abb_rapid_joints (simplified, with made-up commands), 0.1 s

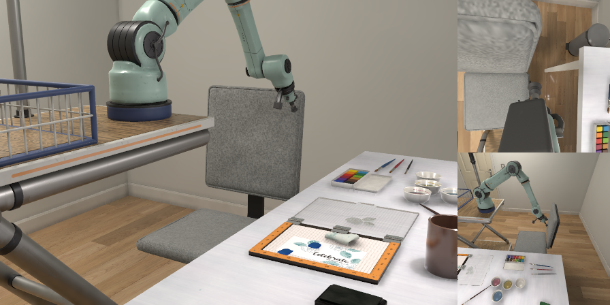R joints 5 52 -3 103 -10 -11 -13, 918 -212 913, 58 -7 -81, 22 -95 24, 40. Camera -768 -982 1193, 83 51 -23, 53 -85 0
MoveAbsJ [5.3,52.3,-2.9,102.5,-10.2,-10.9,-12.7], v10, fine, tool0;
g_MoveTo 40.0;

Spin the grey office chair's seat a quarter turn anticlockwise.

MoveAbsJ [-0.3,53.9,-6.8,99.0,-7.7,-8.6,-12.1], v300, fine, tool0;
